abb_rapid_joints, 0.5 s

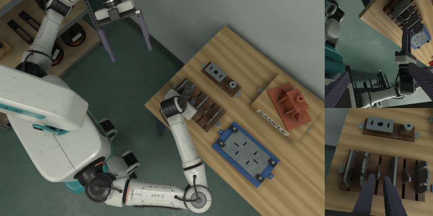R joints 93 46 -84 119 -111 83 63, 510 -146 115, 49 9 -87, 18 -98 0, 19. L joints 90 43 -48 95 129 -94 129, 392 82 334, -16 -73 -66, 89 -40 22, 128. Torso joints 346. Base. Camera 225 -338 1155, 16 22 -96, 81 -59 0
T_ROB_R: MoveAbsJ [92.8,45.6,-83.5,118.7,-110.7,82.8,63.4], vmax, fine, tool0;
T_ROB_R: g_MoveTo 19.3;
T_ROB_L: MoveAbsJ [90.3,42.8,-48.4,95.1,129.0,-93.9,129.2], vmax, fine, tool0;
T_ROB_L: g_MoveTo 128.0;
Set_torso [345.7];
Set_base [0.0,0.0,0.0];

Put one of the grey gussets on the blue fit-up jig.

T_ROB_R: MoveAbsJ [88.8,44.0,-85.7,115.2,-115.5,79.1,62.6], vmax, fine, tool0;
Set_base [-0.2,0.0,0.0];
